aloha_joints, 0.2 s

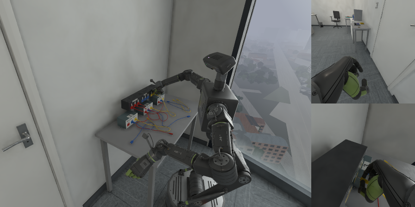R joints 95 68 -119 81 -129 76 -34, 489 -608 883, 38 -15 -91, -38 -93 0, 0, tips 18 35 106, 19 56 108, 7 45 64, -10 42 57, -22 41 52. L joints 45 84 -67 121 20 -63 144, 477 426 912, 60 -22 -77, -34 -94 0, 12, tips 17 -28 106, 18 -66 108, 7 -44 74, -10 -41 66, -21 -39 60. Torso joints 409. Base. Camera 288 983 1609, 11 -88 -46, -99 -15 5
[0.792, 1.473, -1.171, 2.120, 0.341, -1.101, 2.518, 0.12, 0.017, -0.028, 0.106, 0.018, -0.066, 0.108, 0.007, -0.044, 0.074, -0.010, -0.041, 0.066, -0.021, -0.039, 0.060, 1.663, 1.195, -2.078, 1.414, -2.243, 1.328, -0.591, 0.00, 0.018, 0.035, 0.106, 0.019, 0.056, 0.108, 0.007, 0.045, 0.064, -0.010, 0.042, 0.057, -0.022, 0.041, 0.052, 0.409, 0.000, 0.000, 0.000]

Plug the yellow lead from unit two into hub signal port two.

[0.792, 1.473, -1.170, 2.120, 0.342, -1.100, 2.518, 0.12, 0.017, -0.028, 0.106, 0.018, -0.066, 0.108, 0.007, -0.044, 0.074, -0.010, -0.040, 0.065, -0.021, -0.039, 0.060, 1.663, 1.189, -2.076, 1.407, -2.242, 1.326, -0.595, 0.00, 0.020, 0.043, 0.103, 0.020, 0.049, 0.104, 0.007, 0.045, 0.063, -0.010, 0.043, 0.056, -0.022, 0.042, 0.051, 0.409, 0.000, 0.000, 0.000]
